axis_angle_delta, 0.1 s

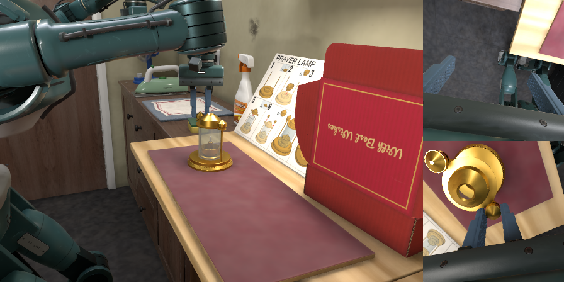R 463 37 137, -1 0 -100, -96 28 1, 23. L 359 323 279, 0 0 -100, 0 -100 0, 110. Base. Camera 169 -777 363, 35 87 -33, 93 -37 2

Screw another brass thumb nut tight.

right position: 0.0 0.0 0.0; rotation: 0.04 -0.06 -1.00 3.7; gripper: 1.7
left position: 0.0 0.0 0.0
base: 0.0 0.0 0.0
